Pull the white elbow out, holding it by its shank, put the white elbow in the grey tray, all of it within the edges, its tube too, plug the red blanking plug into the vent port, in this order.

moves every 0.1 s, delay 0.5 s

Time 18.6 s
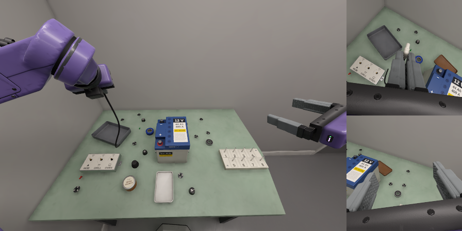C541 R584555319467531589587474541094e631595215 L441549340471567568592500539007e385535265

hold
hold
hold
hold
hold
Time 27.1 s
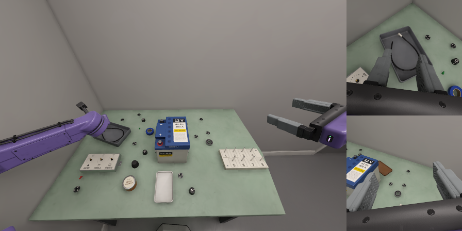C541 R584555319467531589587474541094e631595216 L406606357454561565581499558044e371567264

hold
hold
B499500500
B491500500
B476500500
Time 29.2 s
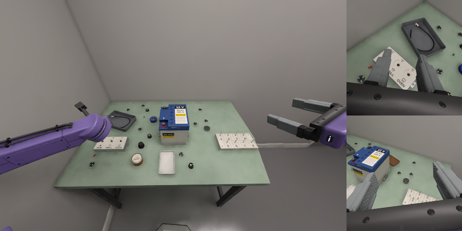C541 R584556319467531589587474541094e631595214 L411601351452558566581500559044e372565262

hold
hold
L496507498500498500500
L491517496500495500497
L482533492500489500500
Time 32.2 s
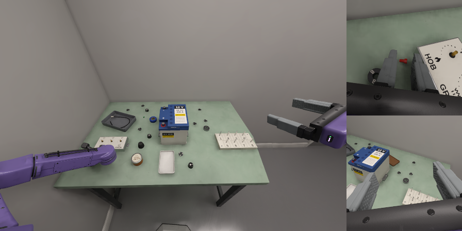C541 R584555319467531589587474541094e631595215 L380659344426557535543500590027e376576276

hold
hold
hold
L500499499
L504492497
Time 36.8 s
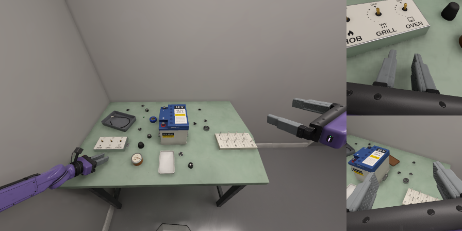C541 R584555319467531589587474541094e631595216 L402659339541558570586500449028e366572238

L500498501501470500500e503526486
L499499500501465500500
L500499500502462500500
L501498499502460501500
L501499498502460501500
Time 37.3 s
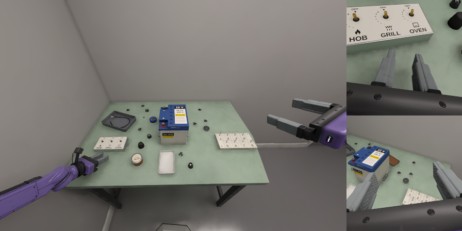C541 R584556319467531589587474541094e631595215 L402656339531557576593500462031e367575232

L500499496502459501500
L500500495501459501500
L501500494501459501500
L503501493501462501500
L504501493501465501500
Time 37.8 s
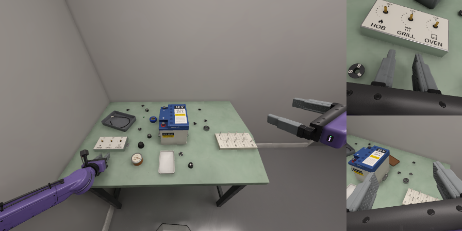C541 R584555319467531589587474541094e631595216 L402655339483556581598501519031e367583234

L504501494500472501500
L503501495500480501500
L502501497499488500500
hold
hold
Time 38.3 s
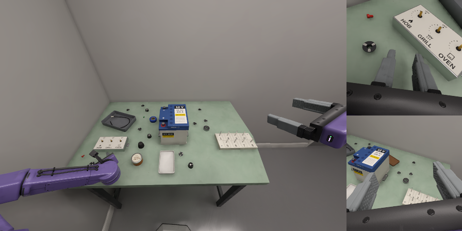C541 R584555319467531589587474541094e631595215 L402655336440553559570500571031e373578269

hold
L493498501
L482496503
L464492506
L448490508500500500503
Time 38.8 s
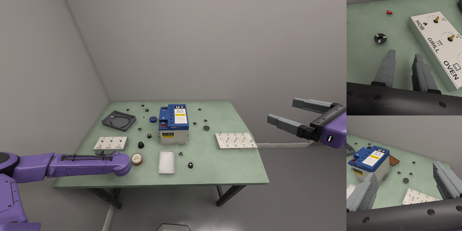C541 R584555319467531589587474541094e631595216 L403655335427553543551500586031e381577283

L436491510500502499500
L433495511499504498500
L438499510499505497500
L448502509499506497500
L463502507499505498500
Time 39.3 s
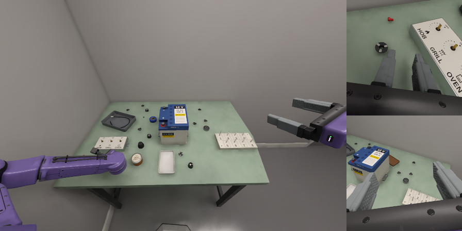C541 R584555319467531589587474541094e630595215 L395654337427553543551501586033e378577278

L476502504
L488501502
L495500501
hold
hold
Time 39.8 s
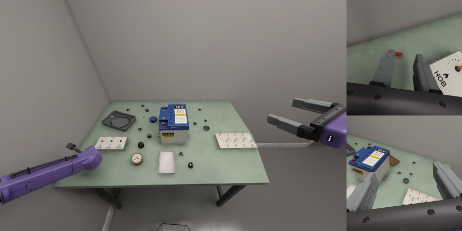C541 R584555319467531589587474541094e631595216 L369652342432557546556500583034e368579256

hold
L500500501496502499500
L500500501491504499497
L499499503483508499500
L498498503476511498497
L497497504470515497500
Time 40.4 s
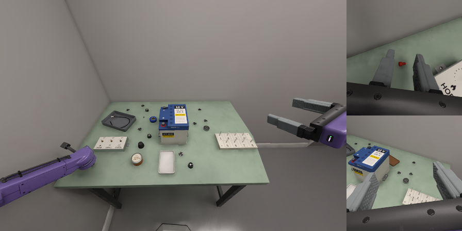C541 R584555319467531589587474541094e631595216 L364653342433557547557500582034e367580252

L497497503468517497500
L498498503468518496500
L499500503469519494500
L499503503470520492500
L499507502471521491500
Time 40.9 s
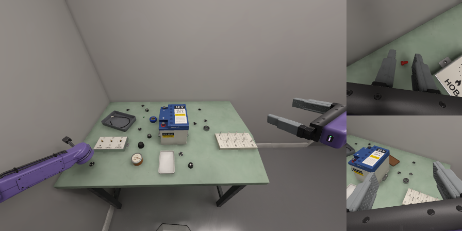C541 R584555319467531589587474541094e631595216 L364653343437565541564514576030e367580252

L500509501471522491500
L500510500472522490500e508495527
L500510501473523488500
L500510501475522487500
L500508501479521487500
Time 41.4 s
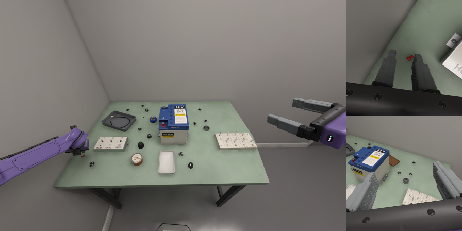C541 R584555319467531589587474541094e631595216 L363652344451585520582538542030e369577257

L500506500482518489500
L500504500487513492500
L500502500491508495500
L500501500496504497500
hold
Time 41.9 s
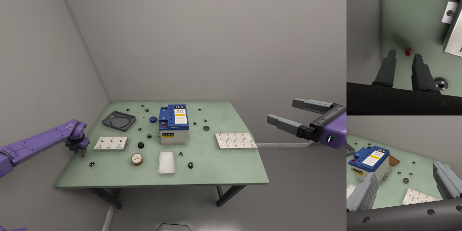C541 R584555319467531589587474541094e631595215 L363657345470595493595530492030e373574270

hold
hold
L499503497499500498497
L498507494499500496500
L497511491498499495500
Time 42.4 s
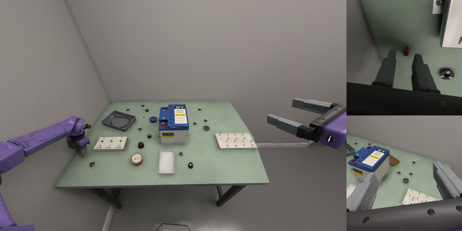C541 R584555319467531589587474541094e631595215 L363659345477596481595517473030e377574277

L496512490499499494496
L496511491
L497508492499500497500
L499507494
L499505495
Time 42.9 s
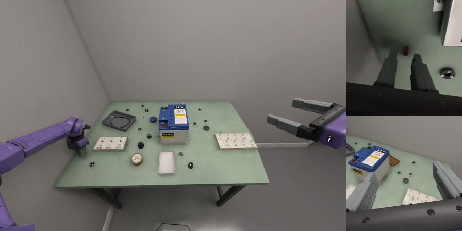C541 R584555319467531589587474541094e630595215 L362660344480596481595514473027e377575277

L500504497
L500502498
L500502498
L500502498500500500478
hold
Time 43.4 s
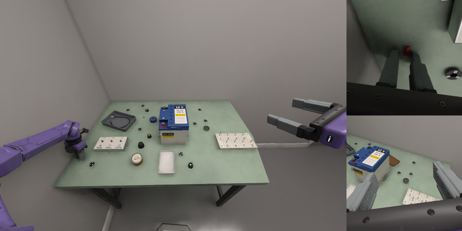C541 R584555319467531589587474541094e631595216 L361664340485597479596509473023e376576276

hold
hold
L498500500
L498492500
L498480500
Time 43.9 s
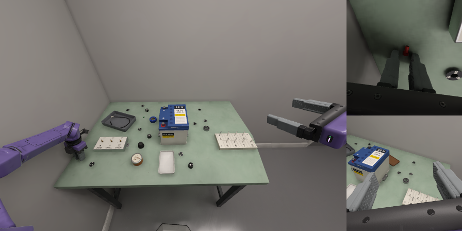C541 R584555319467531589587474541094e630595215 L361665340486597479596508473009e376576275

L501459500
L504443500501500501500
L516438502507500501500
L530445504514499502500
L548462506524499503500
L561477508531499503500
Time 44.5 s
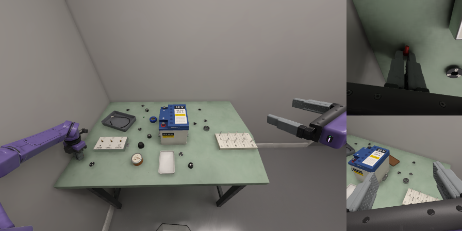C541 R584555319467531589587474541094e631595215 L361663339485597479596509473008e376576274

L571486510536499503500
L575488513538499501500
L579489515535499497500
L581490516531499493500
L582490516527500490500
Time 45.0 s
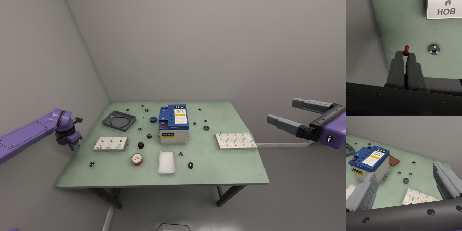C541 R584555319467531589587474541094e631595216 L370640341483598494596515475008e370572262

L581489515525501489500
L581490510519501488500
L582491504511500488500e516480547
L582493498503500488500e522477554
L582494494498500489500e528478557
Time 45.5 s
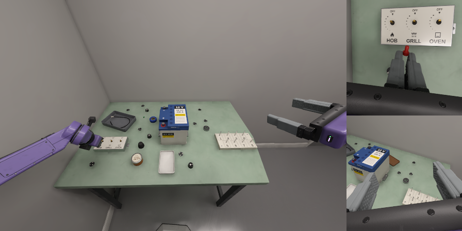C541 R584555319467531589587474541094e631595216 L402634346482588544596525489008e367578251

L582493492497500489500
L581493491498499491500
L580492493502498494500
L579492495506498497500
L579492497509497499500
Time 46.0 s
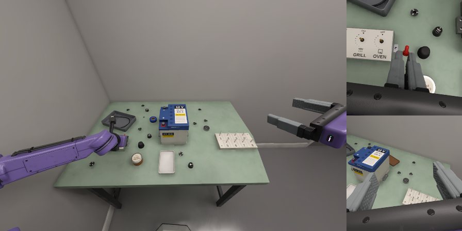C541 R584555319467531589587474541094e631595216 L437629349495576564599511494008e372570268

L578491497510497500500
L575490497509497500500
L569491499508497500500
L552496508507498500500
L534500519
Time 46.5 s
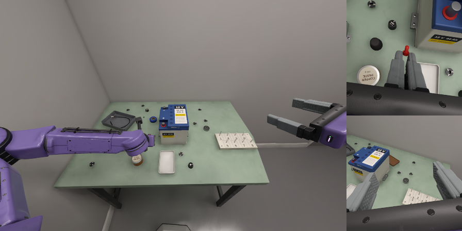C541 R584555319467531589587474541094e631595216 L473626346502576565600500496008e393561293

L515503524
L504504522
L498503513
L497501506501500500500
hold
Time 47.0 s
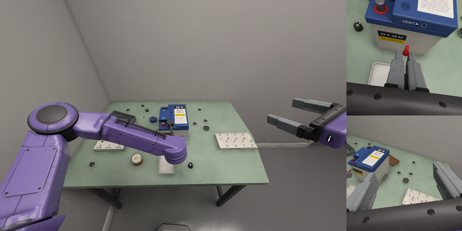C541 R584555319467531589587474541094e630595216 L504623346499567574600500502008e426556308

L500500500
hold
L500500500499500500500
L500500500495500500500
L500500500489500500500
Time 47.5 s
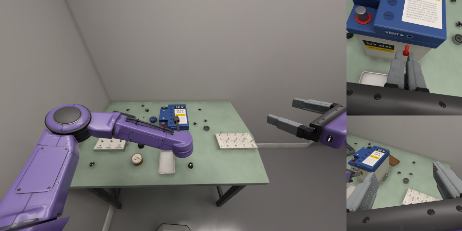C541 R584555319467531589587474541094e631595215 L508624353499566575600500501008e430558309

L500500501480500500500
L500500501473500499500
L500499501468500499500
L501498501466501498500
L502497500466501498500
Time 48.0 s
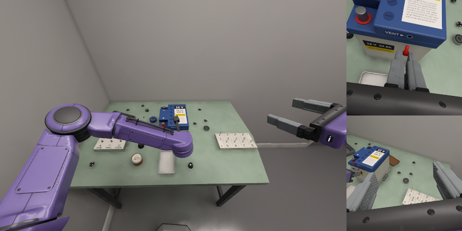C541 R584555319467531589587474541094e631595215 L508624353498567575600500502008e430558309

L502496499466501498500
L501496498468500499500
L501496499471500499500
L501496502480500499500
L501498505488500499500
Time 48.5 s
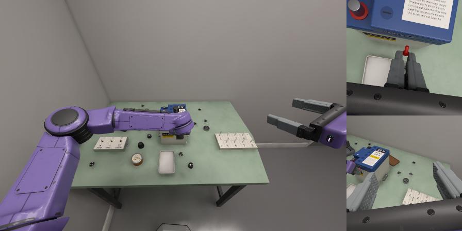C541 R584555319467531589587474541094e631595215 L508624354498590543600501501008e429561309

L500499507
L499500507
L499500507
L500501506
L500500506
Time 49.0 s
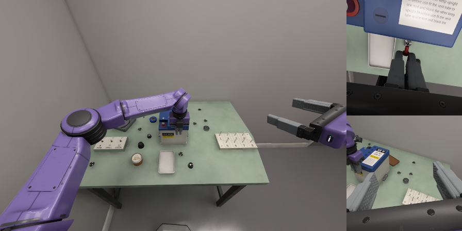C541 R584555319467531589587474541094e631595215 L509623353500600501600500501008e437564311

L500500506
hold
hold
hold
hold
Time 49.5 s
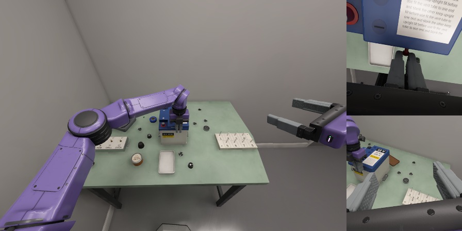C541 R584555319467531589587474541094e631595216 L509622356501600494600499501008e440564311

L500500505
L500500507
L500500508
L500500509
L500500511
L500500512
L500500514
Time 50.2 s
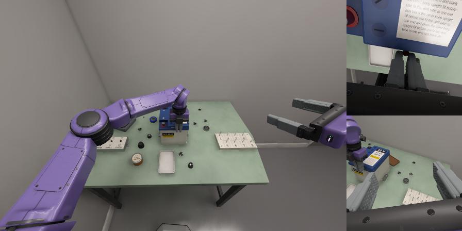C541 R584555319467531589587474541094e631595216 L509622358501600493600500501008e442564311

L500500515
L500500515
L500500514
L500501503501500500500
hold
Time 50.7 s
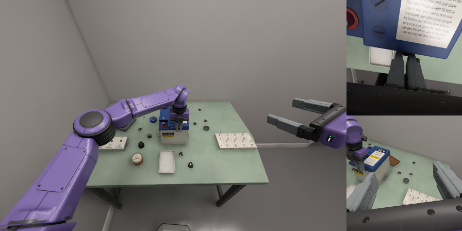C541 R584555319467531589587474541094e631595217 L509622359500600492600500501009e444565312

hold
hold
hold
hold
L500500501502500500500
